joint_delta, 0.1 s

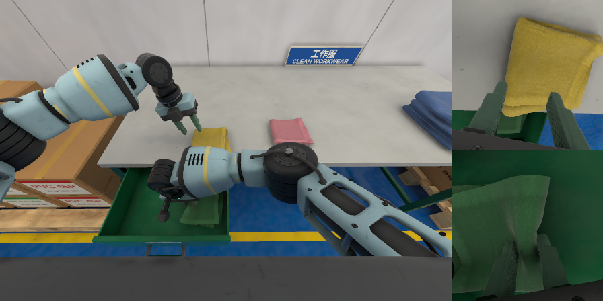R joints 100 -17 -105 67 -105 84 -92, 400 131 697, 0 -16 -99, 0 99 -16, 23. L joints 113 30 -82 81 94 -81 -130, 591 121 888, 0 -27 -96, 1 -96 27, 45. Torso joints 372. Base. Head 0 52. Camera 202 0 1266, 62 0 -79, 0 -100 0

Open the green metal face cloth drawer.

R499505504506497488501511
